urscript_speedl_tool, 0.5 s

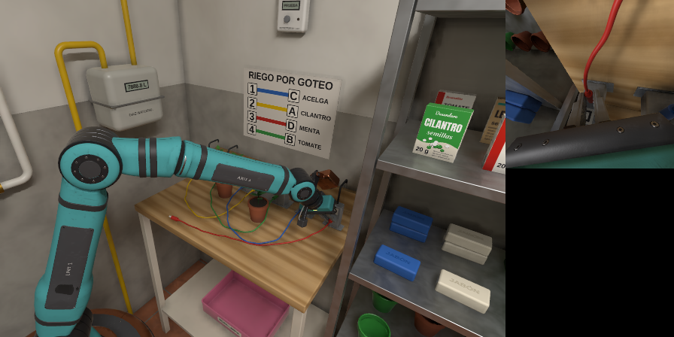R 285 602 790, 61 75 25, -74 42 53, 14. Camera 654, 1 46 89, 100 -2 0

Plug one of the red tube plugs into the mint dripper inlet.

speedl(in_tool([0.007, 0.002, -0.005, 0.00, 0.02, 0.00]), a=5)
rq_move(255)
